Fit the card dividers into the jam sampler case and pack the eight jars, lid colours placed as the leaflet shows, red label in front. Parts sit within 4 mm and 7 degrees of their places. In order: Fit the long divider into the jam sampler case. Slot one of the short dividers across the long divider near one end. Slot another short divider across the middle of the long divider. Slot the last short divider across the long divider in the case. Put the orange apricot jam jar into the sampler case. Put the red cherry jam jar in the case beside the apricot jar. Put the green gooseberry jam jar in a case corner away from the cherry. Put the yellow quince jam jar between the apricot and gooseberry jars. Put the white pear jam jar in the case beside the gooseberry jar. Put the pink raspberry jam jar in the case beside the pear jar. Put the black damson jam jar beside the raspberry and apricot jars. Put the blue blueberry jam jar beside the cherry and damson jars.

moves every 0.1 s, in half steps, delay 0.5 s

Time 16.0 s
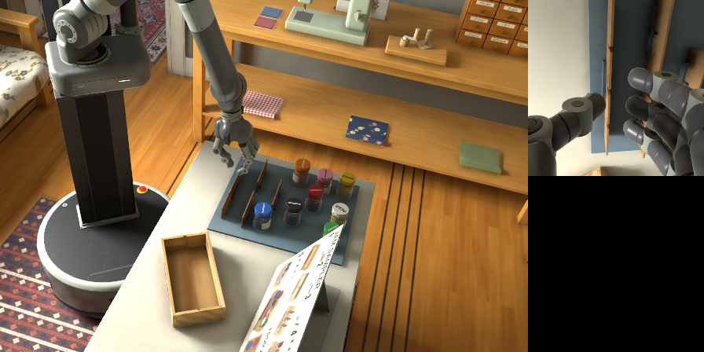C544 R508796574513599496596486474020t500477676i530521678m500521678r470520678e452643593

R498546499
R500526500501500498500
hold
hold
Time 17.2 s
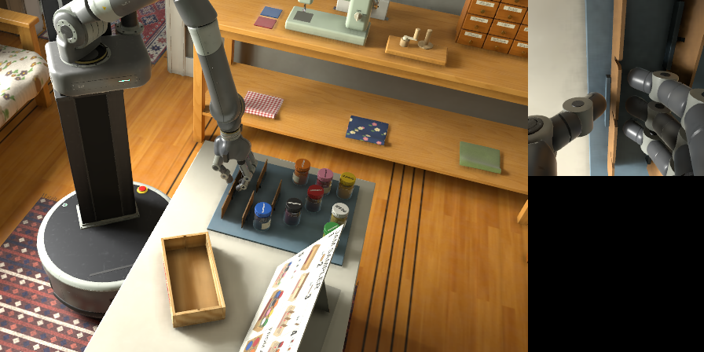C544 R508813574513599497596486474015t500479676i530517678m500518678r470518678e461655589

Rt500504500m500495500r500495500
R500498500t500502500m500495500
R500484500t500506497i500496498m500498499r500497498
R499464502t500513493i500493496m500495497r500494496
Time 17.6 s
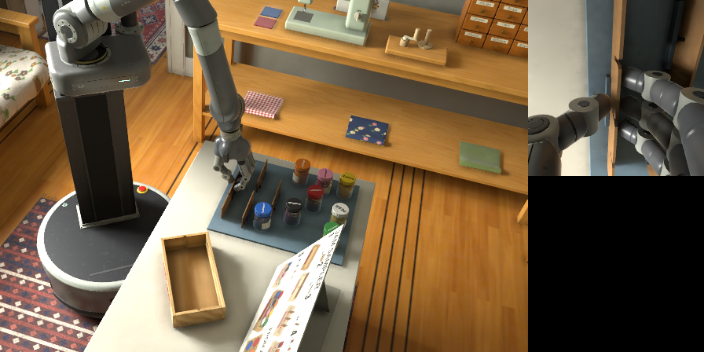C544 R508813574513599497596486474005t500484676i530512678m500512678r470512678e461655589

R497442501t500519490i500490495m500493495r500491495
R499426495t500517492i500491496
R492422474500496500500t500517492m500492497
R484430450502492501500
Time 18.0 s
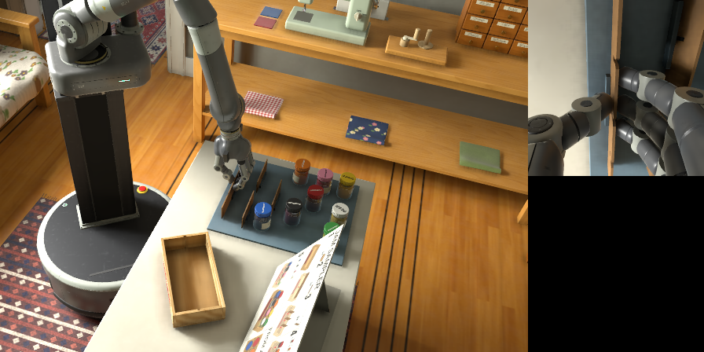C544 R508812574514599497596486474000t500486676i530508679m500509678r470509679e460654589

R475460422502488501500
R471490402500484500500
R469504394500482500500
R469506394502482501500
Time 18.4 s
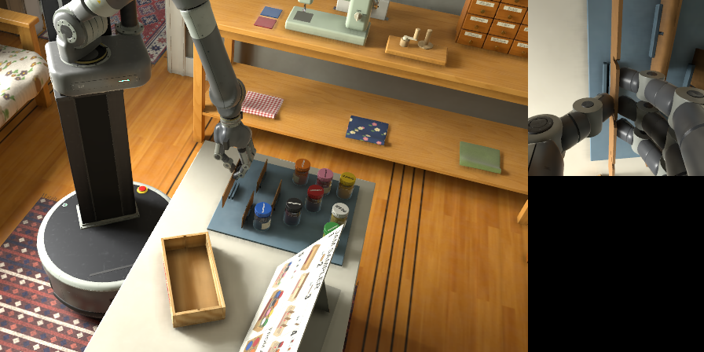C544 R507796572514599496596485475000t500488675i530508678m500509677r470509677e450643590

R468504396500482500500
R468504396500484500500
R468504396500484500500e465522446
R468506396500482500500
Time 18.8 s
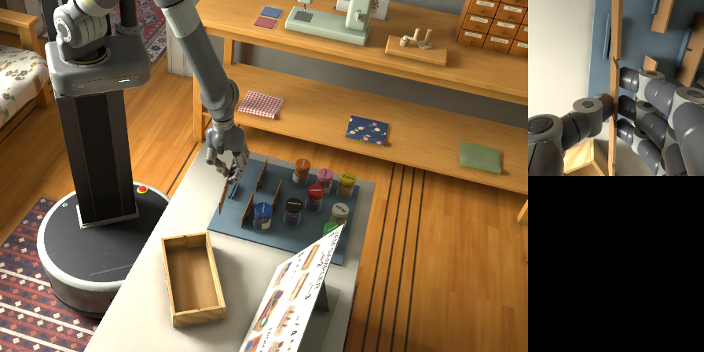C544 R501791552514599498598486487000t500488675i530508678m500508677r470509677e440642577

R468504396498482499500
R468504396498484499500
R468504396500484500500
R468504396500482500500
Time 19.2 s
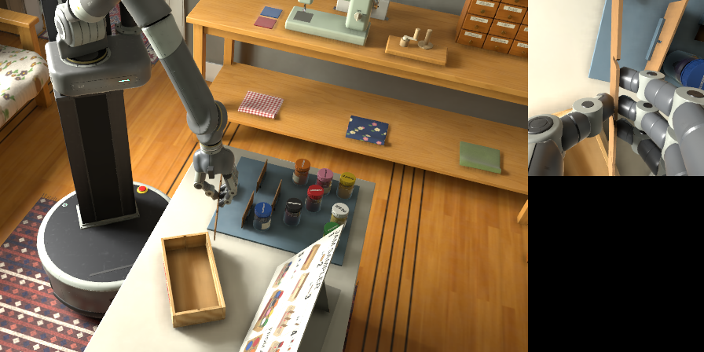C544 R495791528514599501599486500000t500488675i530508678m500508677r470509677e432647562

R470506400498482499500
R472510408498486499500
R481526439500490500500
R492538471
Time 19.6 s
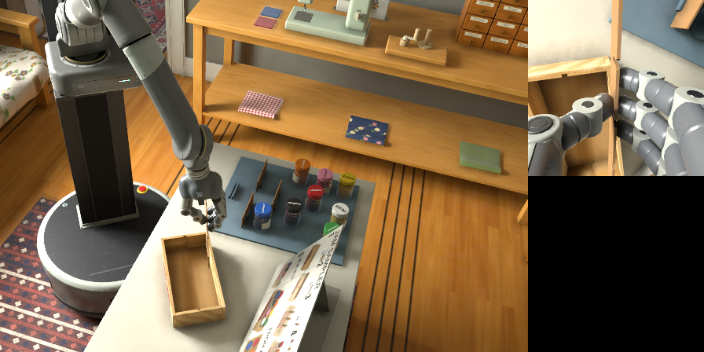C544 R488792505514599502598486513000t500488675i530508678m500508677r470509677e425655550

R498528492
hold
hold
hold
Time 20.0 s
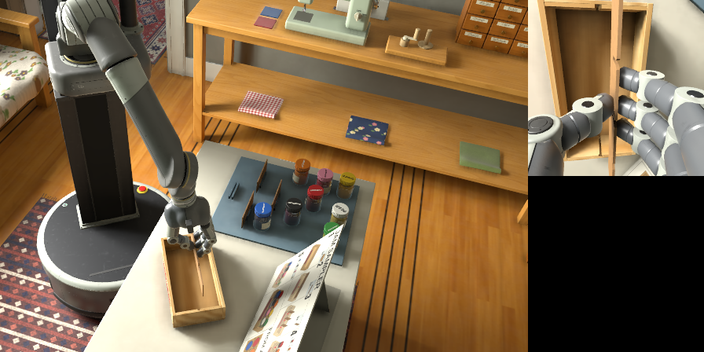C544 R482794486513599504596486525000t500488675i530508678m500508677r470509677e420666541

hold
R496510500502500504500
R492516498505502508500
R494516494
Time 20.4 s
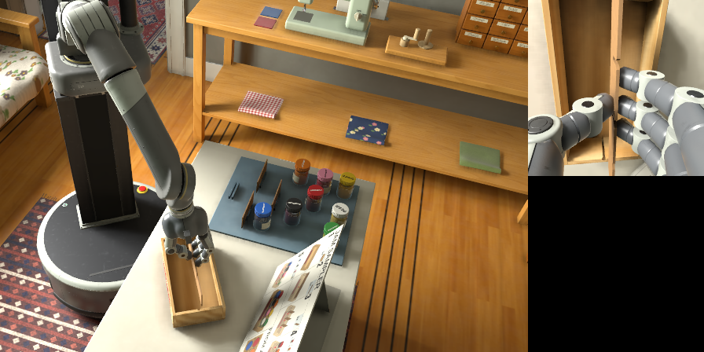C544 R482797485513599504596486525000t500488675i530508678m500508677r470509677e421668539

R499512495
R500508496
R503510495
R502512497
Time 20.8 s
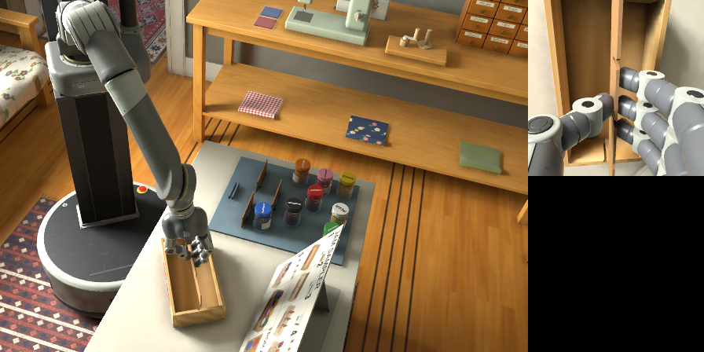C544 R481799485511599506596488524000t500488675i530508678m500508677r470509677e422670539

R500514500498500499500
R499516502494500499500
R500518504494500499500
R500520504
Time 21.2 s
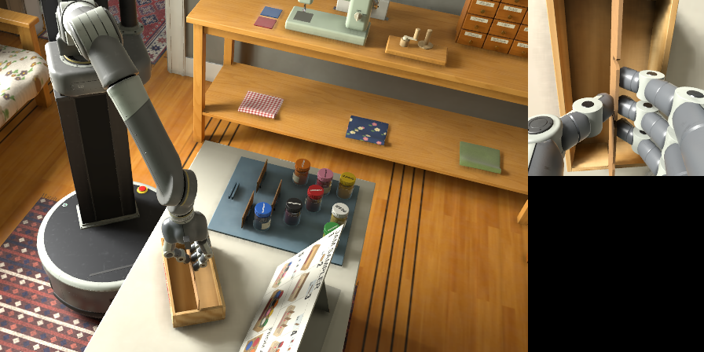C544 R481801483510599506597489524000t500488675i530508678m500508677r470509677e423673538

R499524502498500499500
R499526502
R500524500
R500526500
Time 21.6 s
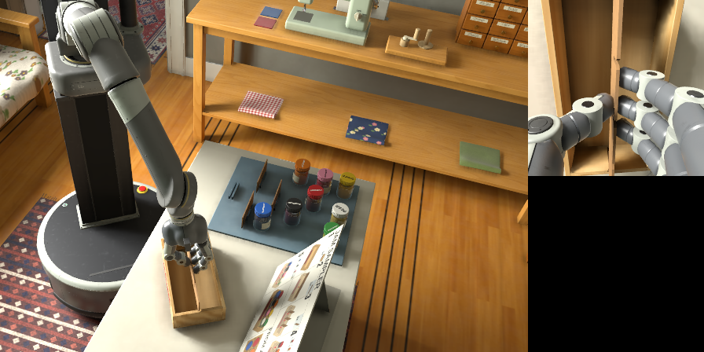C544 R481804484511599503596489524000t500488675i530508678m500508677r470509677e423673538

R498528499
R498524499
R500520500
R500514500
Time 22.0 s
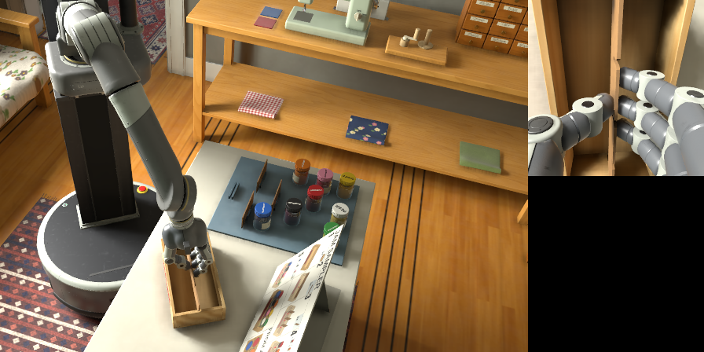C544 R481809484511599502596488524000t500488675i530508678m500508677r470509677e424676537

hold
hold
Rt500508496i500495498m500496498r500495498
Rt500499500i500499500m500499500r500499500
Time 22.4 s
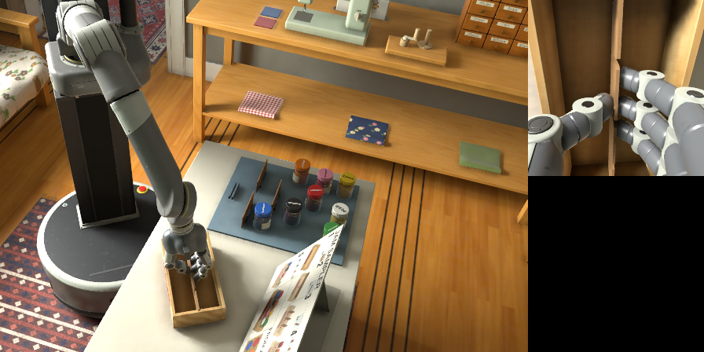C544 R481814484511599502596488524000t500488675i530508678m500508677r470509677e424679536

Rt500498500i500501500m500502500r500502500
Rt500498500i500503500m500503500r500503500
Rt500497500i500504500m500504500r500504500
Rt500492500i500510499m500509500r500509500
Rt500492500i500510500m500509500r500509500
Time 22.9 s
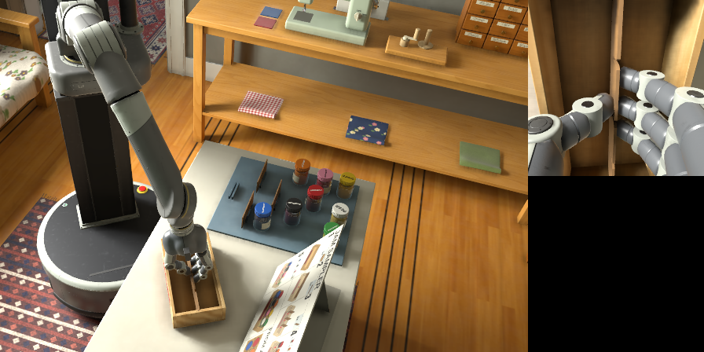C544 R481814484511599502596488524000t500487675i530508678m500509677r470509678e424679536

Rt500495500
Rt500498501m500504501
Rt500499501
R500488500
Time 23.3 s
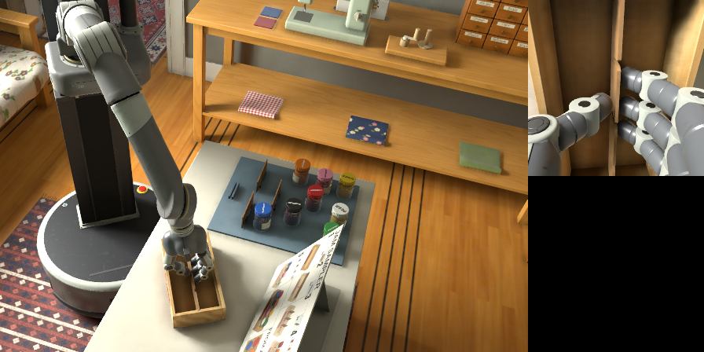C544 R481815484511599502596488524007t500483675i530513678m500513677r470514678e424680536

R499464502
R506444518497500498500
R520436545489500491500
R533442569485500486500
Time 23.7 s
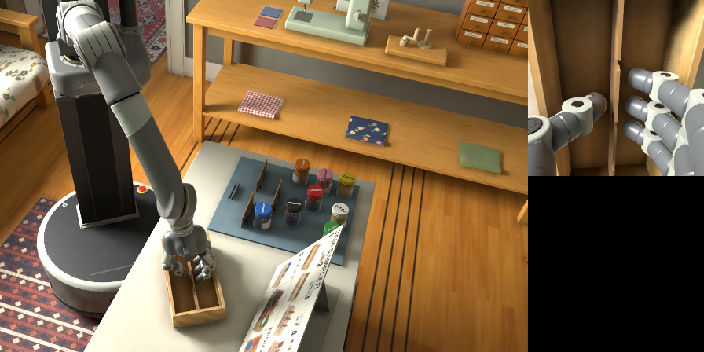C544 R481815484511599502596488524020t500478676i530520678m500520678r470520678e424680536

R539456585485500482500
R542468592488502481500
R541474593489502479500
R543476594492502479500
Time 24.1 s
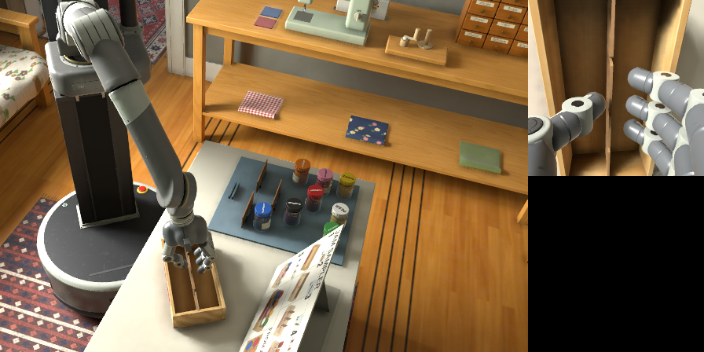C544 R483804488515599498596486524020t500477676i530520678m500521678r470520678e423668540

R541478593495500478500
R544482593496500479500
R544484593502504482500
R546488594506508490500
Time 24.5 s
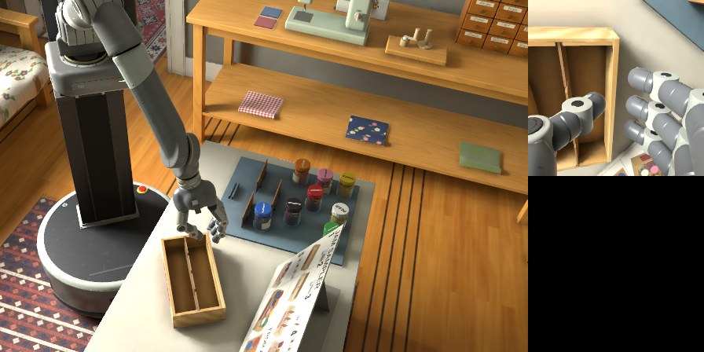C544 R492795508529595488593475525020t500477676i530520678m500521678r470520678e423652552

R547492592511510497500
R547498592516514505500
R545500588517518510500
R545500584518518513500
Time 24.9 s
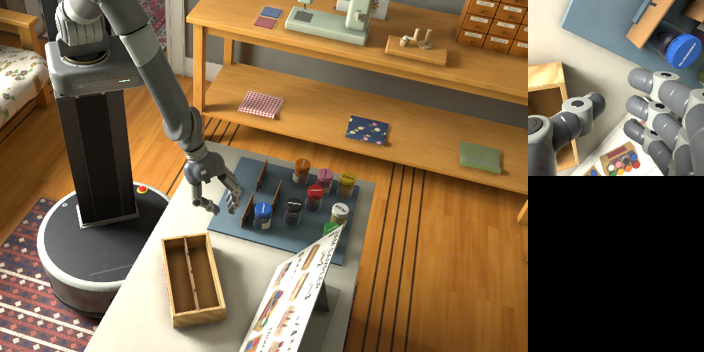C544 R502790529543589485589461524020t500477676i530520678m500521678r470520678e425645560

R547502585517518515500e555496571
R544506585513520517500e556502574
R546510589512522519500
R550510591510524518500
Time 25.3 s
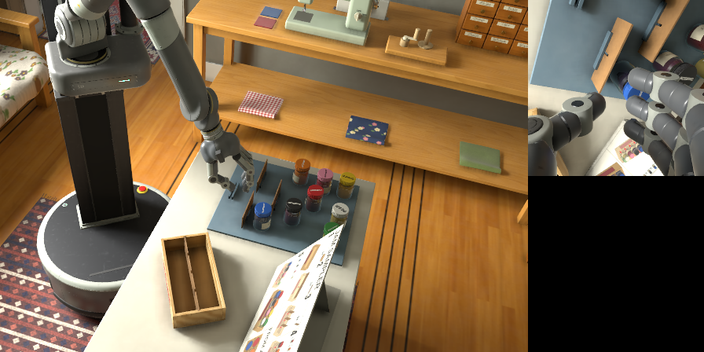C544 R511788549539591490592462510020t500477676i530520678m500521678r470520678e437641574

R549512593509524520500
R544518585506522520500
R532528562503514511500
R519532538501506503500
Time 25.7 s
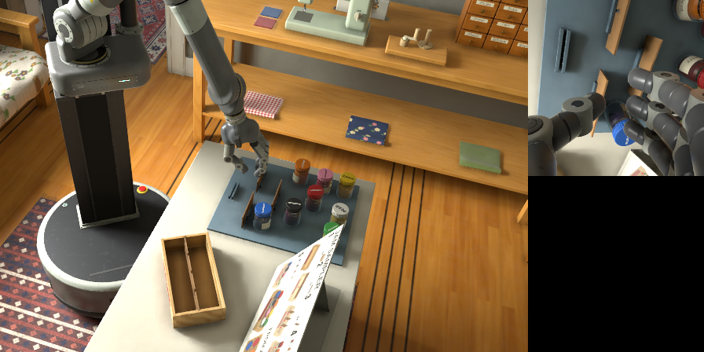C544 R521789569526596495596473491020t500477676i530520678m500521678r470520678e449642590

R506520513
R499508502
hold
hold
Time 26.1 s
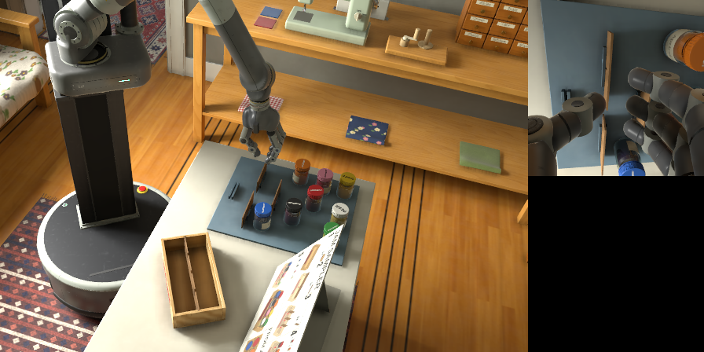C544 R530793587513599497596487475020t500477676i530520678m500521678r470520678e461649605

R498522499
R495546497498502499500
R495558497
R498560499501500498500
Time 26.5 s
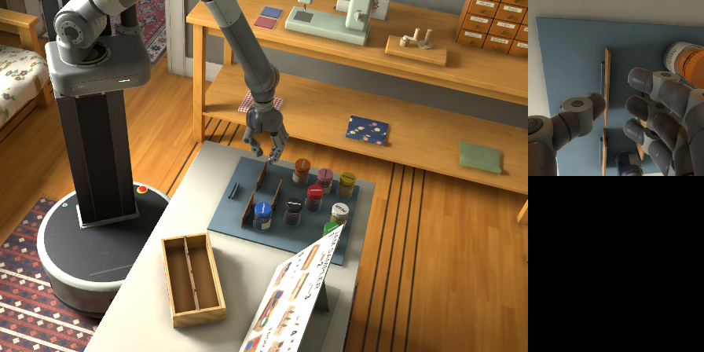C544 R531796589513599496596487474020t500477676i530520678m500521678r470520678e462650606

R498554499
R498544499
R500524500
R499508502
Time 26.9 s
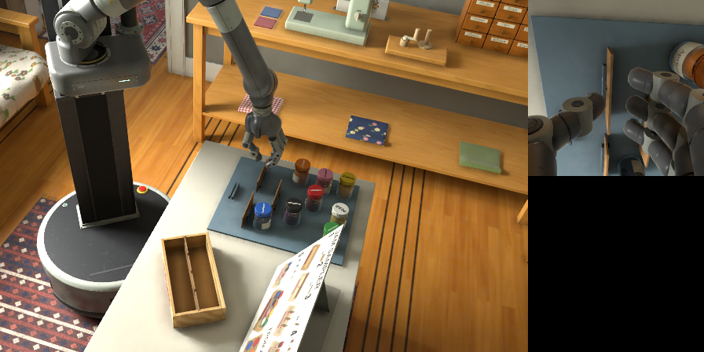C544 R530804589513599496595486474020t500477676i530520678m500521678r470520678e466655606

hold
hold
R500502500t500504500i500496500m500495500r500497500
Rt500505500r500496500
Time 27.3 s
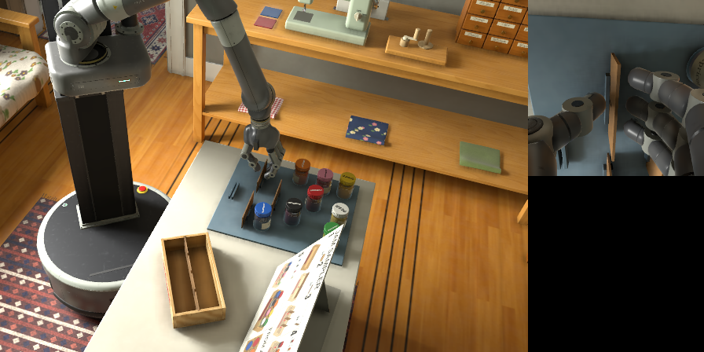C544 R530813589514599496596486474020t500477676i530520678m500521678r470520678e470661604

Rt500505500i500496500m500494500
Rt500505500i500495500m500494500r500496500
Rt500505500m500494500r500496500
Rt500505500i500495500m500494499r500496500
Rt500505500i500495500m500494499r500496500
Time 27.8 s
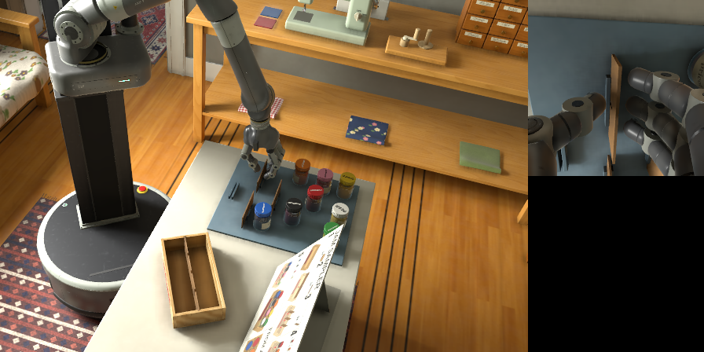C544 R530813589514599496595486474017t500479676i530519678m500519678r470519678e470661604

Rt500505500i500495500m500496500r500496500
Rt500500499i500495500m500499500r500496500
Rt500499500i500499500m500500499r500496501
Rt500502499m500498499r500501500
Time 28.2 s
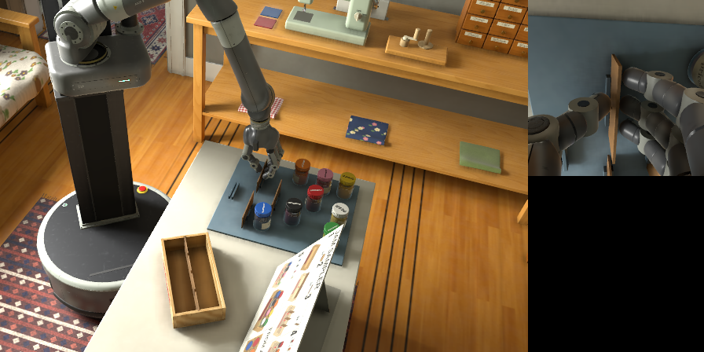C544 R530813589514599496595486474004t500484676i530514678m500512678r470515678e470661604

Rt500510496i500497498m500495498r500498498
Rt500517493i500493497m500491497r500495497
Rt500521491i500490496m500489496r500491496
R500498500t500519491m500489495
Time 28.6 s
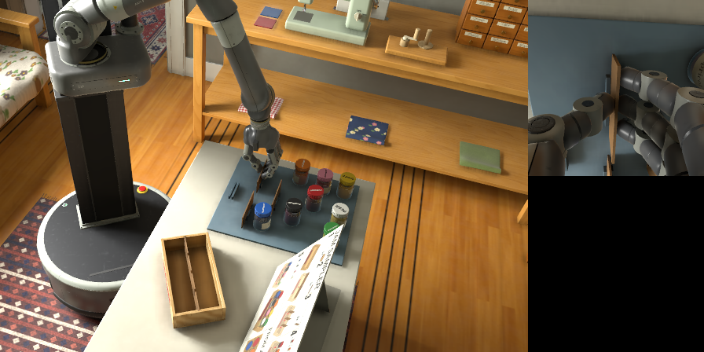C544 R530813589514599496595486474001t500486676i530509679m500510679r470510678e470661604

R500484500m500488495
R500464500
R500442500
R499428495
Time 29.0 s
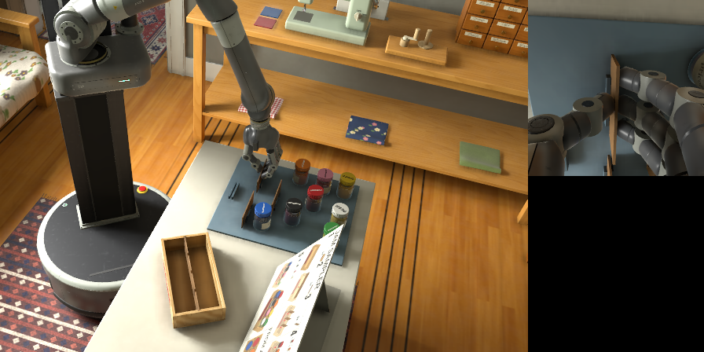C544 R530813589514599496595486474000t500488676i530509678m500509678r470510677e470661604

R491422473499506502500
R480428448499514502500
R471458424502520501500
R466488406502524501500
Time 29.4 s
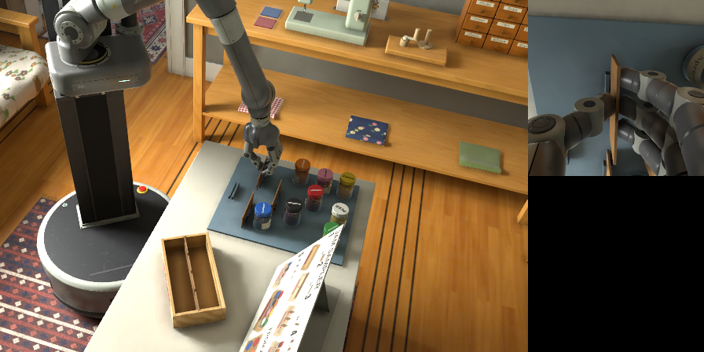C544 R530807589514599496595486474000t500489676i530509678m500509678r470510677e466656605

R467502398500524500500
R467504398500524500500
R462504397500526500500
R462504397500526500500
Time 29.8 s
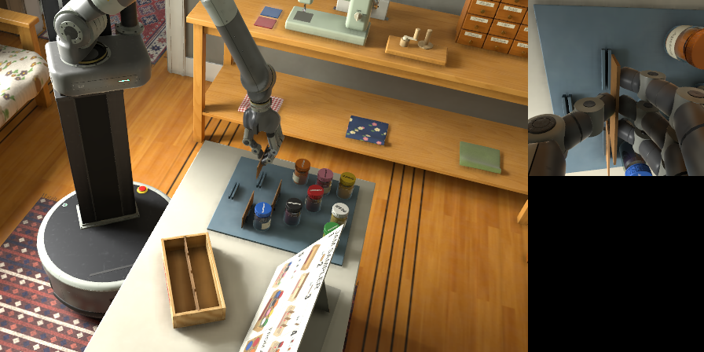C544 R527790581514599495593485467000t500489676i530509678m500509678r470510677e458646602

R464504398500524500500
R464504401500524500500
R465502399498526499500
R464502398497526501500
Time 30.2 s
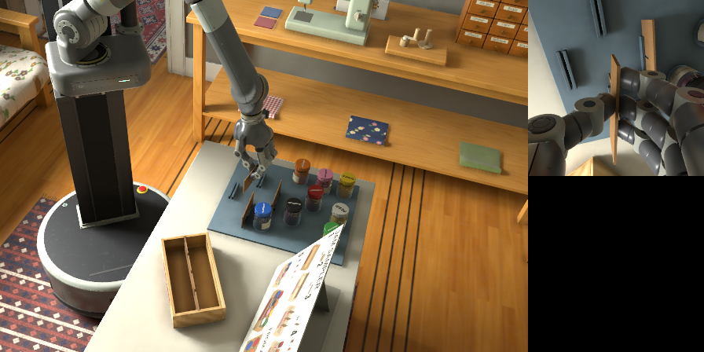C544 R520790558512599493586486450000t500489676i530509678m500509678r470510677e455647592

R464502398500524500500
R464502398500524500500
R464504398498526499500
R465504399498526499500e497528463
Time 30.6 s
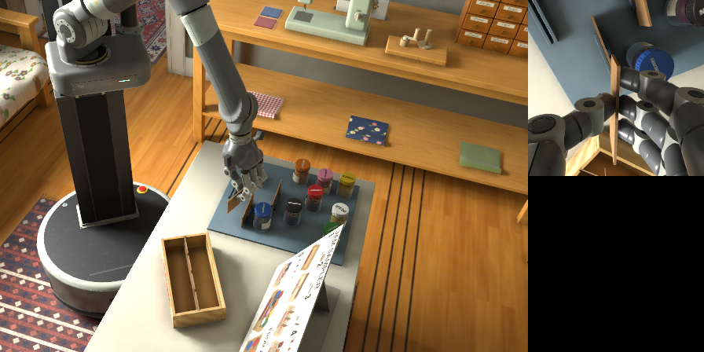C544 R512791535511599491574486434000t500489676i530509678m500509678r470510677e453650582

R463504400500524500500e497532463
R465502399500524500500e493534458
R464502398498526499500
R464504398498526499500
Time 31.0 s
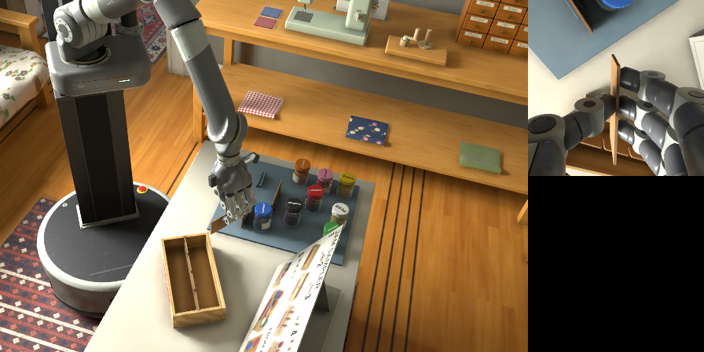C544 R504791512509599489560486421000t500489676i530509678m500509678r470510677e451655572

R466506402498524499500
R468508410498522499500
R476524439498514499500
R490538470498506499500
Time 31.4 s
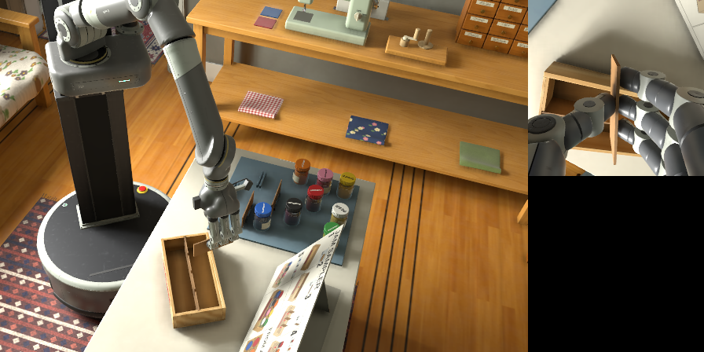C544 R497791489506599488543486411000t500489676i530509678m500509678r470510677e450664562

R499528490
hold
hold
R499502502500500500500
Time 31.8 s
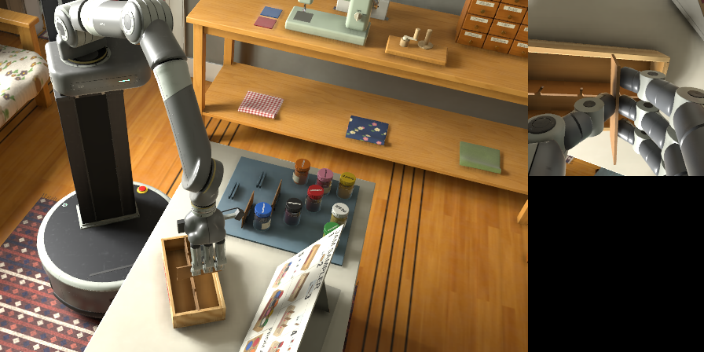C544 R490792469504599487527486405000t500489676i530509678m500509678r470510677e448675553

Rt500517492m500487494r500491496
hold
hold
R499508502504504493500
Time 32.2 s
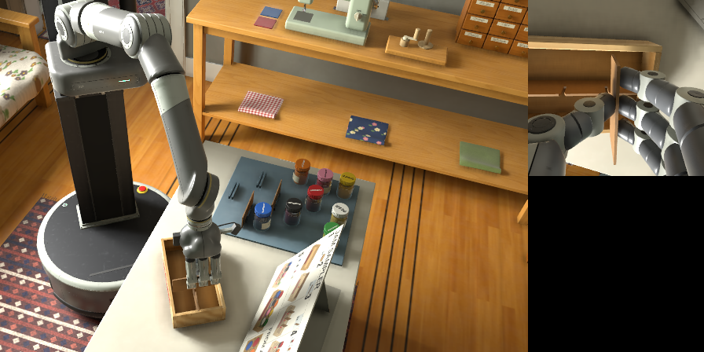C544 R489797466504599486526485404000t500489676i530509678m500509678r470510677e448678551

R499514502506506487500
R496516500504504490500
R494512499
R496510500501500498500
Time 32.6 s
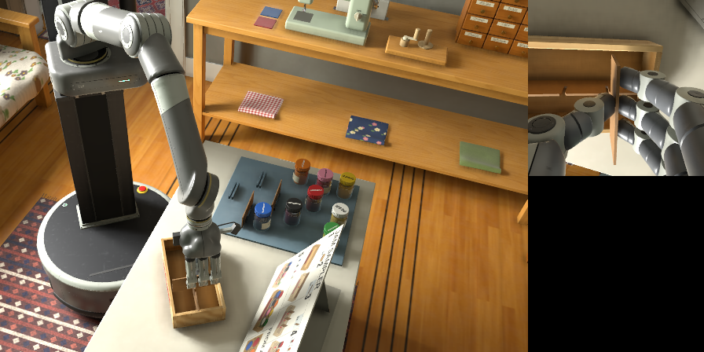C544 R489797466504599486525486404000t500489676i530509678m500509678r470510677e448678551

R494508499
R494510499499500502500
R500512500499500506500
R506516501499500509500
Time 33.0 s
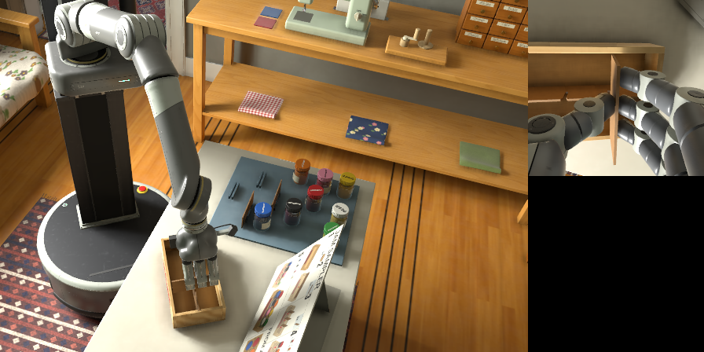C544 R489799467510599489522487403000t500489676i530509678m500509678r470510677e445678549

R506520501498500511500
R503524502
R502522501
R500524500
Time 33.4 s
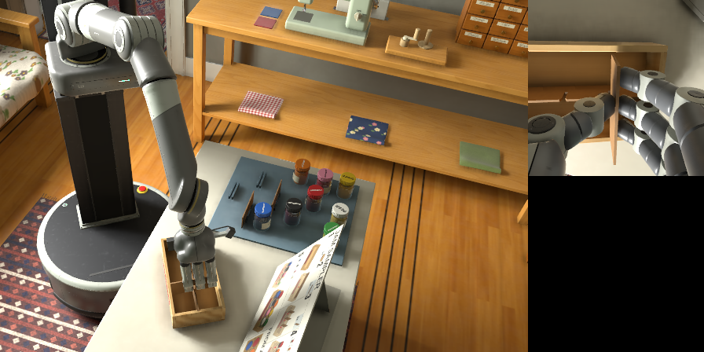C544 R488801466509599489522487403000t500489676i530509678m500509678r470510677e446680549

R500524500
R503526499
R502526501
R500526500
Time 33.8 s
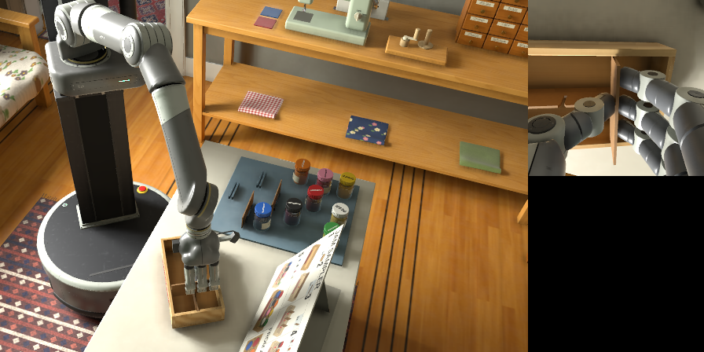C544 R489805467503599488523487403000t500489676i530509678m500509678r470510677e449684549

R500522500
hold
hold
R500504500
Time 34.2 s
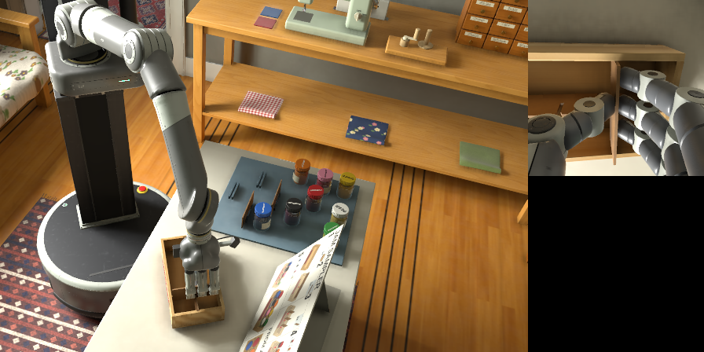C544 R489810467503599488523488403000t500489676i530509678m500509678r470510677e450688548

hold
Rt500513495i500493497m500490496r500493498
Rt500504498i500498499m500496499r500498499
Rt500499500i500501500m500501500r500501500
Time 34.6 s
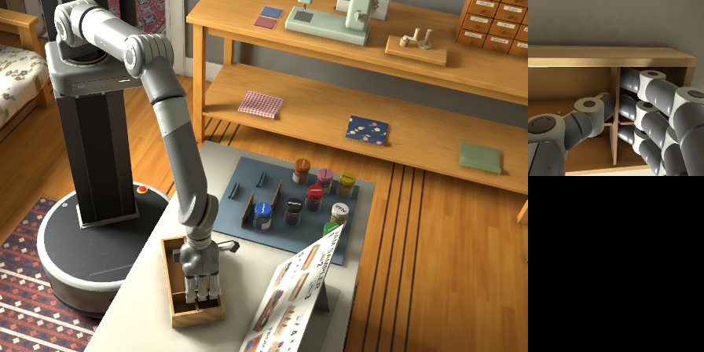C544 R489813467504599488523487403000t500489676i530509678m500509678r470510677e450690548

Rt500498500i500502500m500502500r500502500
Rt500497500i500503500m500503500r500503500
Rt500496500i500504500m500504500r500504500
Rt500490500i500510500m500510500r500509500
Rt500492500m500508500r500507500
Ri500506500
Rt500498500
R500498500
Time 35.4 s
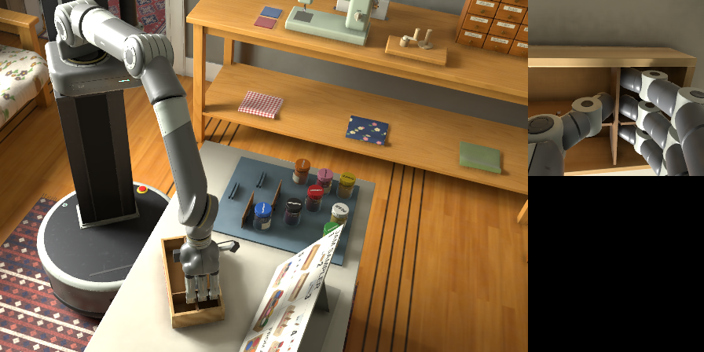C544 R489814467504599488523487403003t500485676i530511678m500512678r470513678e450690548

R500478500
R502454504500498500500
R512440526500492500500
R528440550500484500500
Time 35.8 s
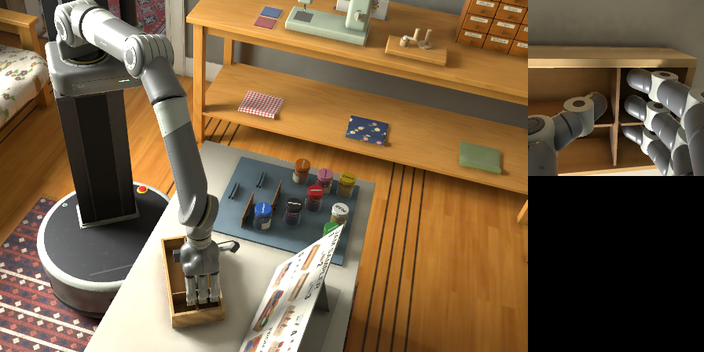C544 R489814467504599488523487403019t500478676i530520678m500520678r470520678e450690548

R540454569500478500500
R544468581499474502500
R547476587501472503500
R548478586502472501500
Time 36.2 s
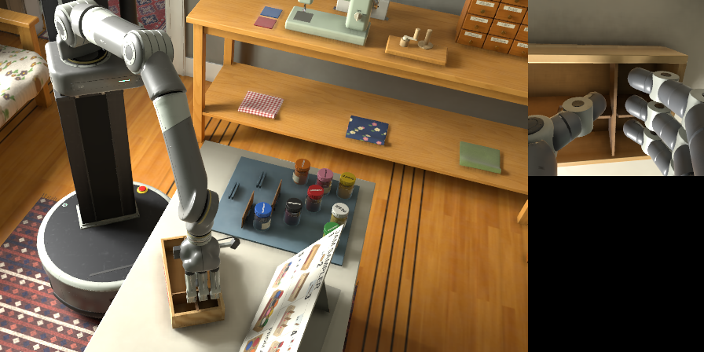C544 R489807468504599488524487404020t500477676i530520678m500520678r470520678e449682550

R548482586502472501500
R547484587502472501500
R549486589500472500500
R549488589500474500500
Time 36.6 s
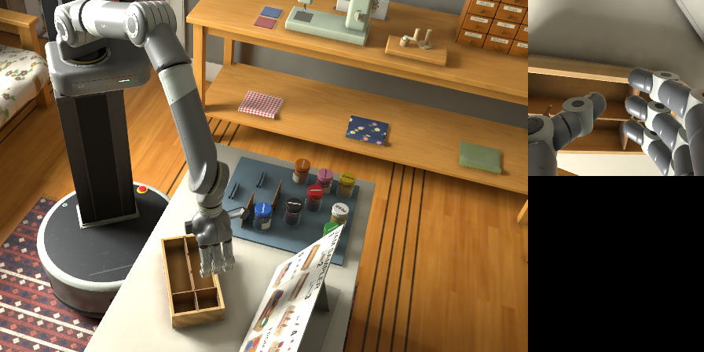C544 R498797484506599488541486410020t500477676i530520678m500520678r470520678e452669560

R548490586500474500500
R548492586502472501500
R547496587502472501500
R549498589500472500500e514486542
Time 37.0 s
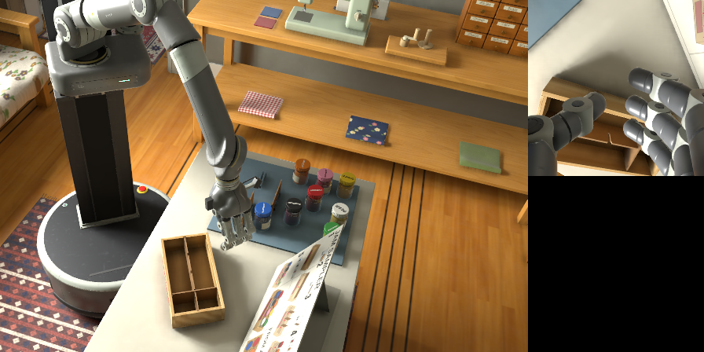C544 R509792503508599489559486421020t500477676i530520678m500520678r470520678e454660570

R549502589500472500500e517490541
R550502587500472500500e515494537
R547504587500474500500
R547506587500474500500
